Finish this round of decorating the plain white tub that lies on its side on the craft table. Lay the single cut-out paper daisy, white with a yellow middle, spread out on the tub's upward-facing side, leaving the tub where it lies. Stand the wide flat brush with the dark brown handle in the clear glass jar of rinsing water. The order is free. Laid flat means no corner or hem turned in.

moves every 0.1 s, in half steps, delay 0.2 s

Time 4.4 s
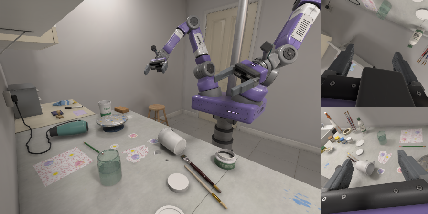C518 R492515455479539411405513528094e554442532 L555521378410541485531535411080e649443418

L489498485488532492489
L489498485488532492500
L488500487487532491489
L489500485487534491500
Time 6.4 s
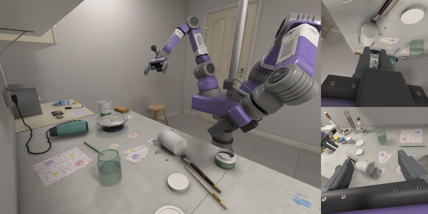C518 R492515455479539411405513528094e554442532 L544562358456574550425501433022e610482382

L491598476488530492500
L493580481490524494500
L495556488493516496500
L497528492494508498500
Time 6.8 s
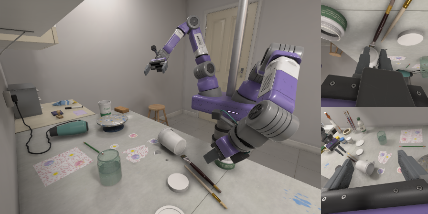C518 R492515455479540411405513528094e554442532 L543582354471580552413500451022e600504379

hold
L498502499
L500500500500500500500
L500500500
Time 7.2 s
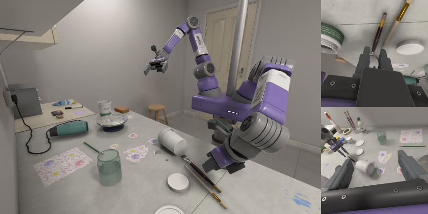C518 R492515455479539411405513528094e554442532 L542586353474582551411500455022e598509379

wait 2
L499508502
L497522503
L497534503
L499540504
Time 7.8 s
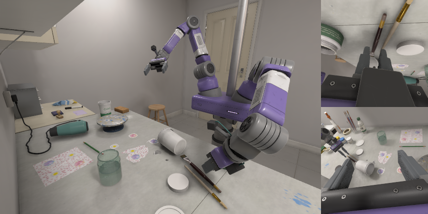C518 R492515455479539411405513528094e554442532 L542588353474582551411500454022e597511379

L499536504
L499528502
L498516499
L500508500
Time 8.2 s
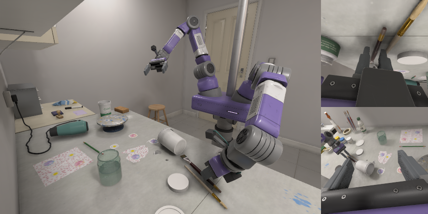C518 R492515455479539411405513528094e554442532 L542595354474582551411500455022e597517380

hold
L500500500500500500478
hold
hold
hold
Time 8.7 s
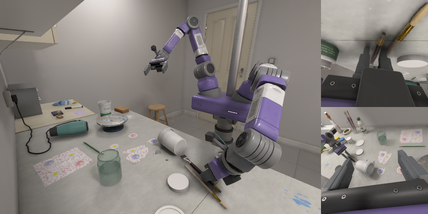C518 R492515455479539411405513528094e554442532 L542596354474582551411500455022e597518380

hold
hold
hold
hold
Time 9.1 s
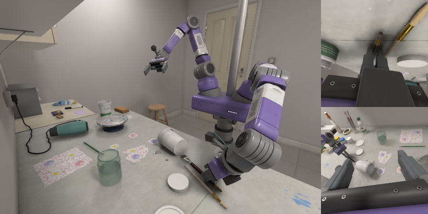C518 R492515455479539411405513528094e554442532 L542597354474582551411500455010e597518380

L498484496497502500500
L495466493493504502500
L491440489488508505500
L488422487482510505500
L478414483478514507500
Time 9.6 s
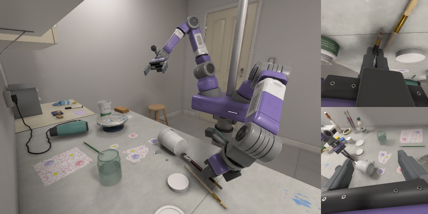C518 R492515455479539411405513528094e554442532 L541590352474584548410496457010e597511380

L466422481475516507500
L454436483471516509500
L448450486470516510500
L448456489470518510500
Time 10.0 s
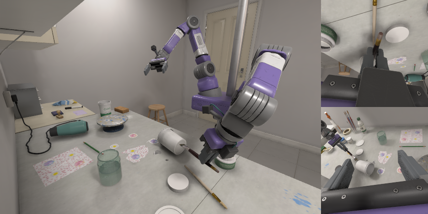C518 R492515455479539411405513528094e554442532 L534573348473590534406484470010e595497384

L450456490468518509500
L448454492468518509500
L449456495470516510500
L452458497470516510500
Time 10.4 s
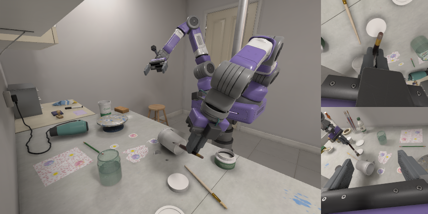C518 R492515455479539411405513528094e554442532 L522563346470594516405472488010e591490389

L452458500471518509500
L452456503471518509500
L454458504468516509500
L455460506470516510500
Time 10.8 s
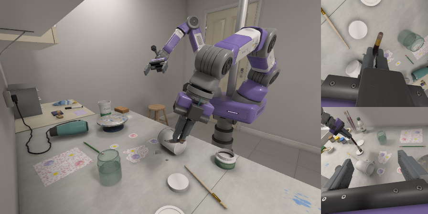C518 R492515455479539411405513528094e554442532 L512554346464593499407465508010e588483395

L457460507470518510500
L458462508470518510500
L458462511470518510500
L460466513470518510500
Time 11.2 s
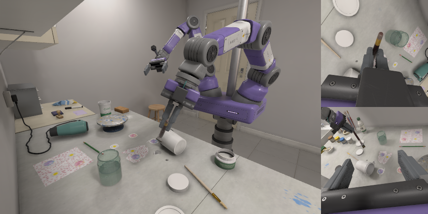C518 R492515455479539411405513528094e554442532 L502545347456588483412462528010e587476401

L461466514468516509500
L463468515468516509500
L464468516470518510500
L466472515470518510500
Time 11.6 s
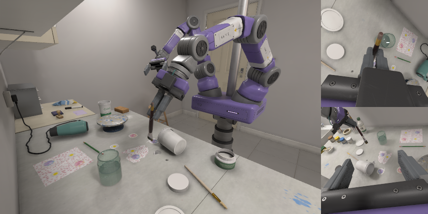C518 R492515455479539411405513528094e554442532 L494538350447579469420465548010e586471407

L467474516470516510500
L467476519471516509500
L467478519471518509500
L466488515468518509500
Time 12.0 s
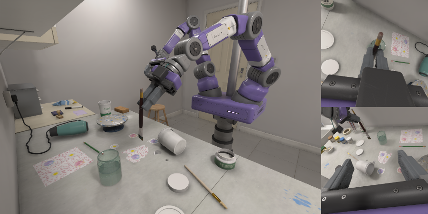C518 R492515455479539411405513528094e554442532 L486532354437567460429472565010e584468413

L463496512470516510500
L457506510470516510500
L455514509470518510500
L455520506470518510500
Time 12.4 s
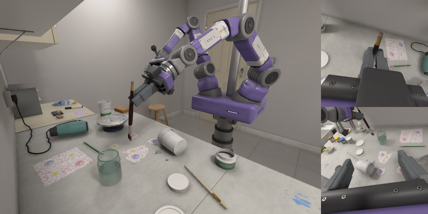C518 R492515455479539411405513528094e554442532 L478531357427552455440485579010e579470419

L456520504471516509500
L468518504478512507500
L479512503488508505500
L490504502495504503500
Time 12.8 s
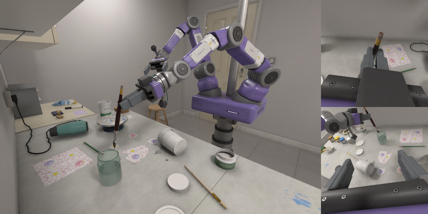C518 R492515455479539411405513528094e554442532 L469535358419538455451498587010e572478422

hold
hold
hold
L498514499
L497530497
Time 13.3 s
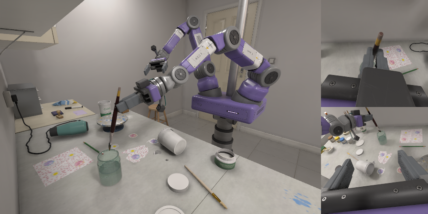C518 R492515455479539411405513528094e554442532 L468536358418536456453500588010e571480422

L494554495
L492570493
L492578493
L493576496
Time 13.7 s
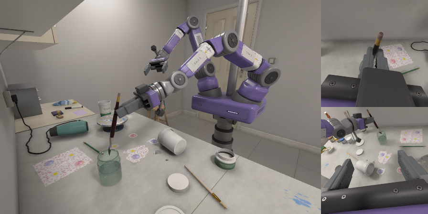C518 R492515455479539411405513528094e554442532 L467544358418536456452500588010e568487421

L494564498
L497548500
L500534500
L501524498
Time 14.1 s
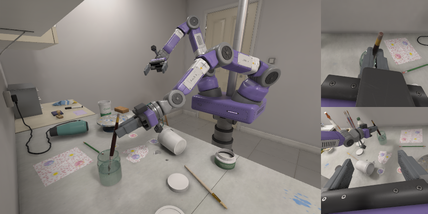C518 R492515455479539411405513528094e554442532 L465559357418536456452500588010e564498420

L500512500
L500504500
hold
hold
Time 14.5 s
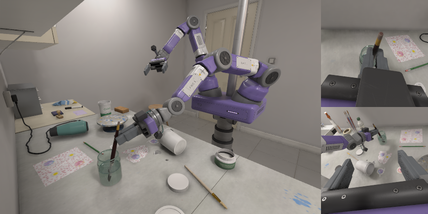C518 R492515455479539411405513528094e554442532 L465563357418535456452500588010e564501420

L500502500500500500526
hold
L500500500
hold
hold
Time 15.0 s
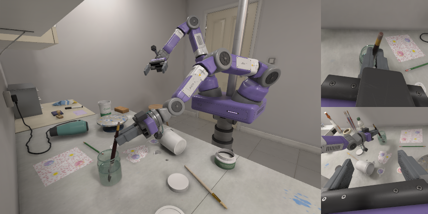C518 R492515455479539411405513528094e554442532 L465564357418535456452500588019e564501420

hold
L506496502500500500504
L516490509
L534480519500500500511
